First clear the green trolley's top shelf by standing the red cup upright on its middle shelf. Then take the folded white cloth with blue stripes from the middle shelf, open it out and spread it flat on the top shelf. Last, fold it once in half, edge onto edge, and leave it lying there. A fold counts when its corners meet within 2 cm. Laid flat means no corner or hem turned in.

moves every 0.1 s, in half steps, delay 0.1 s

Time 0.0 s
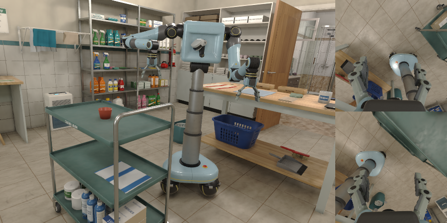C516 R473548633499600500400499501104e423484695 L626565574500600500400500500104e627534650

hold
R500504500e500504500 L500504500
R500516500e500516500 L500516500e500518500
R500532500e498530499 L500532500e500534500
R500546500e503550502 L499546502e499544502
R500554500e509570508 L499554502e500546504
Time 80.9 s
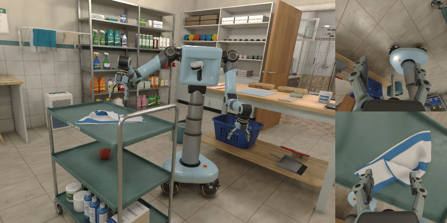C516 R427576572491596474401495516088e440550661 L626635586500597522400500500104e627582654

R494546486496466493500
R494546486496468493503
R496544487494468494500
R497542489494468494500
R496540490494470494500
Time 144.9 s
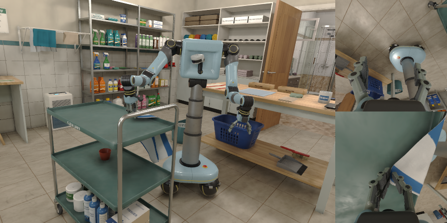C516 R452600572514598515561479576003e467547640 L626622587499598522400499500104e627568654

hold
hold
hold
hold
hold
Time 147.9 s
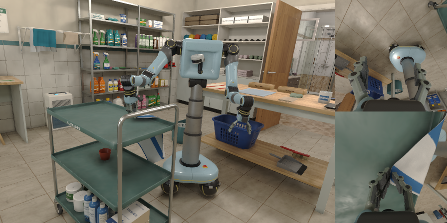C516 R452600572514598515561479576003e467547640 L626622587499598522400499500104e627568654

hold
hold
hold
hold
R499498499
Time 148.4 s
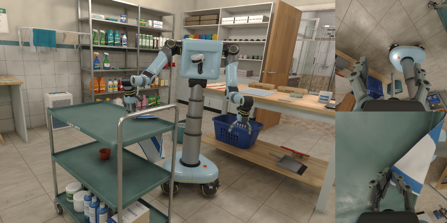C516 R452600572514598515561479576003e467547640 L626622587499598522400499500104e627568654

R486498486496500504500
R471500472490500510500
R458500457485500513500
R450500448482502516500
R445498444479502519500
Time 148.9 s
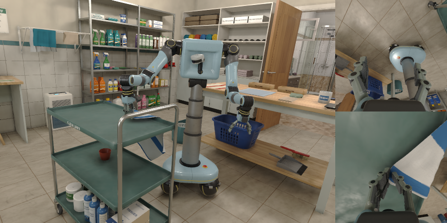C516 R445600565507599507563490577003e467542635 L626622587499598522400499500104e627568654

R444498446476500522500
R443496447475502523500
R443496447472504526500
R443498453471504524500
R443498458471504524500
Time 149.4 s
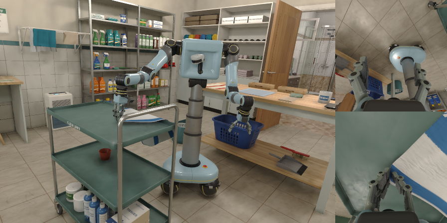C516 R430600550487598485563519575003e467539633 L626622586499598522400499500104e627568654

R437496467472510523500
R430496474472516520500
R425496486472518520500
R425498497473518519500
R425498511478518514500
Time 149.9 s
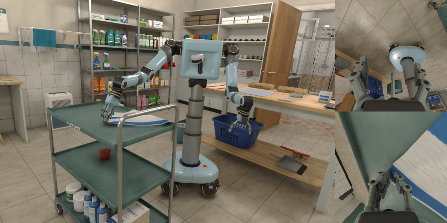C516 R412599543466587465564549559003e463540636 L626622586499598522400499500104e627568654

R427498524483518512500
R433500532487516510500
R435500538492516509500
R437500542493514507500
R440500545494512506500
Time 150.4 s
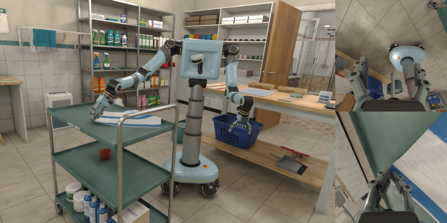C516 R393599551452579461567561542003e457542644 L626622587499598522400499500104e627568654

R441500546494512506500
R443500548497512506500
R443502550500508506500
R444504552
R447502552501502504500
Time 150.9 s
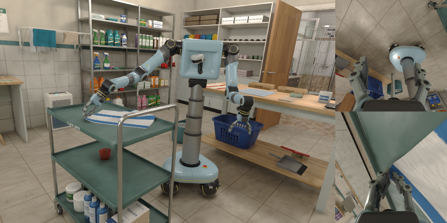C516 R377600564445575464567566534003e450542652 L626622586499598522400499500104e627568654

R447502552504502504500
R447502552
R450504552503502503500
R457502544
R467502534503500503500
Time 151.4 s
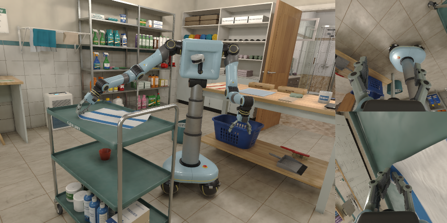C516 R363601578442574466566567535003e443540658 L626622587499598522400499500104e627568654

R482498519
hold
hold
R500500500
hold
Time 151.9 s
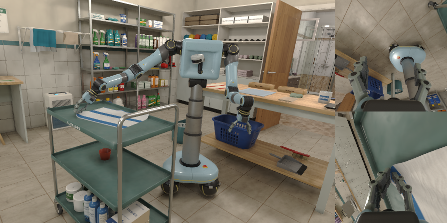C516 R359601581442574467565567536003e443539659 L626622587499598522400499500104e627568654

hold
R492500511499502501500
R481502523499502504500
R469502534497502506500
R465504539499502507500
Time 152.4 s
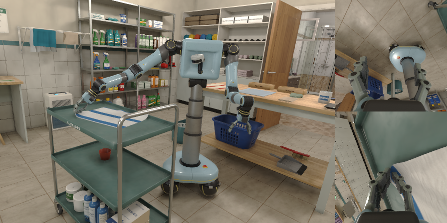C516 R356601584440573467564569535003e441539662 L626622587499598522400499500104e627568654

R461504543499502507500
R461504540499502507500
R468506536499502507500
R475504529
R486506517500502503500
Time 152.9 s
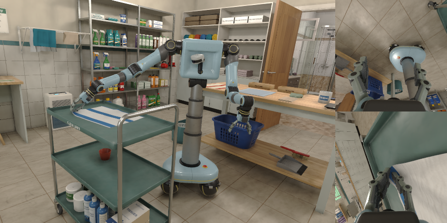C516 R347602594435568467560573532003e439538666 L626622587499598522400499500104e627568654

hold
R501506501
hold
hold
R499502499501500499507
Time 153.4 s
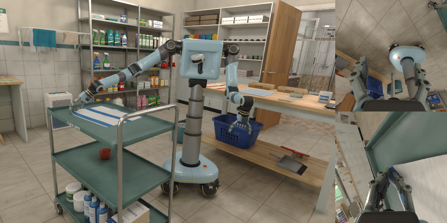C516 R346602596434567467559574532003e439538666 L626622587499598522400499500104e627568654

R497496497501500499523
R494488494
R491480494500500500525
R491480494
R491480494500500500526
